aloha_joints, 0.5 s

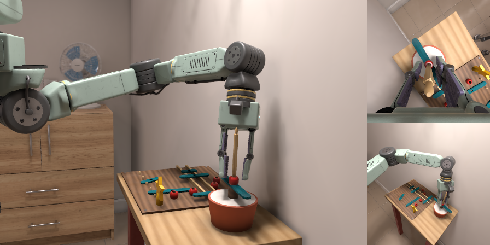R joints -26 102 82 92 65 87 52, 690 -257 113, -14 -25 -96, -86 50 0, 34. Torso joints 582. Base. Camera 392 -959 353, 25 95 -18, 97 -25 3
[-0.448, 1.774, 1.425, 1.600, 1.131, 1.525, 0.907, 0.28, 0.582, 0.000, 0.000, 0.000]

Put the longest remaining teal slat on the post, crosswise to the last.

[-0.372, 1.902, 1.315, 1.440, 1.060, 1.731, 1.125, 0.28, 0.582, 0.000, 0.000, 0.000]
